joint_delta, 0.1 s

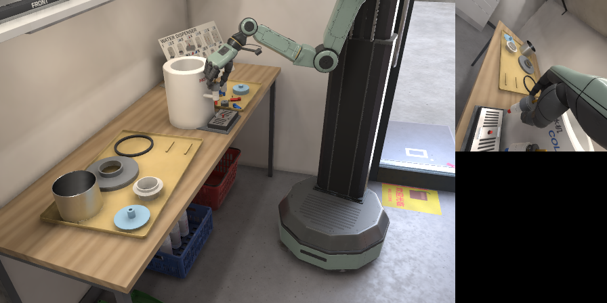R joints 66 9 109 25 -78 -49, 389 -463 1012, 7 -27 -96, 95 -28 15, 26, tips 19 25 148, 20 88 150, 8 52 89, -13 49 80. Torso joints 772. Base. Camera 1676 371 1683, -71 -44 -55, -50 86 -4

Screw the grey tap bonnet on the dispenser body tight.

R503499499506501498501t500500500i500500500m500500500r500500499 B500500500
